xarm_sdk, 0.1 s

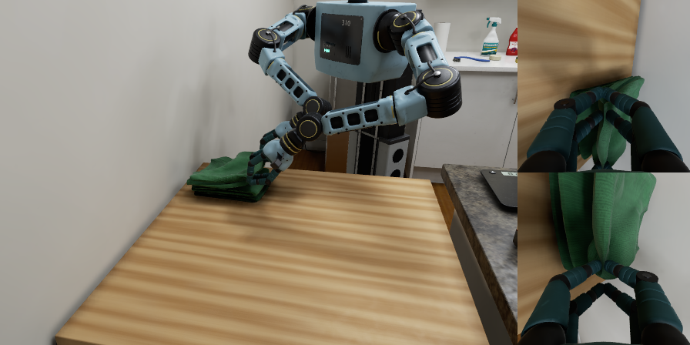R 419 29 938, 52 -49 -70, 51 -48 71, 1, tips 19 -10 130, 19 7 130, -19 5 129, -19 -5 129. L 534 150 939, 51 -49 -71, 51 -49 71, 0, tips 18 3 131, 19 -6 132, -19 -8 130, -19 10 131. Base. Camera 1028 1027 1425, -46 -78 -43, -86 51 -2
right.set_servo_cartesian([419.4, 29.0, 938.0, 134.5, 0.2, 46.4])
right.set_gripper_position(5)
right.move_thumb(18.9, -9.6, 129.8)
right.move_index(18.6, 7.2, 129.6)
right.move_middle(-18.6, 5.3, 128.8)
right.move_ring(-18.6, -4.9, 128.9)
left.set_servo_cartesian([533.8, 150.0, 938.8, 135.0, -0.1, 46.5])
left.set_gripper_position(0)
left.move_thumb(18.5, 3.4, 131.2)
left.move_index(18.6, -6.2, 132.1)
left.move_middle(-18.6, -7.8, 130.4)
left.move_ring(-18.6, 10.2, 130.7)
base.move(0.0, 0.0, 0.0)

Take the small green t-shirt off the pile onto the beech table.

right.set_servo_cartesian([409.8, 37.2, 927.4, 134.7, 0.1, 46.5])
right.set_gripper_position(0)
right.move_thumb(18.7, 6.1, 122.0)
right.move_index(18.6, -16.4, 115.7)
right.move_middle(-18.6, -16.0, 116.0)
right.move_ring(-18.6, 16.1, 116.0)
left.set_servo_cartesian([524.3, 158.2, 927.0, 135.1, 0.0, 46.5])
left.move_thumb(18.5, -16.4, 120.1)
left.move_index(18.6, 24.7, 112.1)
left.move_middle(-18.6, 19.0, 114.5)
left.move_ring(-18.6, -17.7, 114.5)
base.move(0.1, -0.1, 0.0)
